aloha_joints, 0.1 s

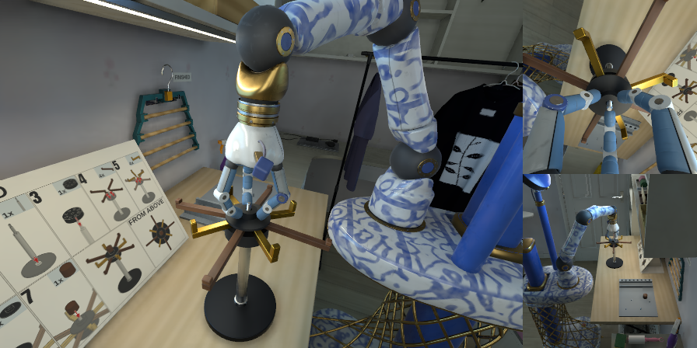R joints -19 26 38 90 -18 70 66, 384 345 1093, 2 -1 -100, 100 -8 2, 28, tips 0 -24 144, 18 10 143, -18 11 143. Torso joints 572. Base. Camera 278 676 1316, 24 -88 -41, -95 -30 9
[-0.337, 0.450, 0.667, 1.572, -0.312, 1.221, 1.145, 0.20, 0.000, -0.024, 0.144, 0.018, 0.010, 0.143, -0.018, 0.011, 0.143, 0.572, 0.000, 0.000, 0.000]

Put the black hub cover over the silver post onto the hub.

[-0.328, 0.428, 0.673, 1.553, -0.299, 1.252, 1.123, 0.29, 0.000, -0.030, 0.147, 0.026, 0.015, 0.147, -0.026, 0.015, 0.147, 0.572, 0.000, 0.000, 0.000]
